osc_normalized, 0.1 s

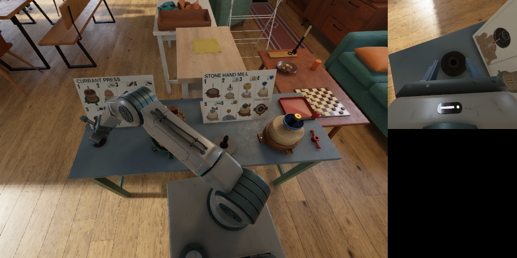R 515 614 57, 21 60 -77, 94 -33 0, 65. Base. Head -8 57. Camera -7 140 819, 54 -8 -84, -15 -99 0

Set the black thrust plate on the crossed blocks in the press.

[0.011, 0.019, -0.054, -0.002, 0.002, 0.015, -0.17, 0.000, 0.000, 0.000, 0.000, 0.000]
